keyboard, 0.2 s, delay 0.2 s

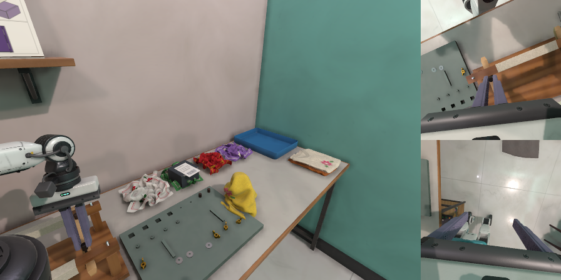R 356 198 27, 0 100 0, 66 0 -75, 128. L -333 453 356, 9 98 -17, -89 0 -45, 12. Base. Head 49 24. Camera 614, 0 41 91, 100 0 0

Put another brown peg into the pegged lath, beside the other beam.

L> f5 x12
